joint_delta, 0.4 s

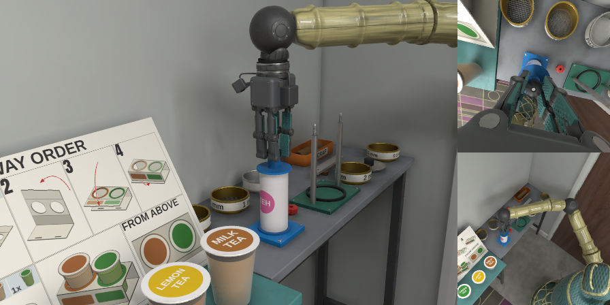R joints 115 16 80 84 -65 -90 -121, 761 97 190, -1 0 -100, 13 -99 -1, 27. Torso joints 449. Camera 167 715 462, 73 -61 -31, -65 -76 -4

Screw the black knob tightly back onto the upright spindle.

R542489438499548539966490 T501
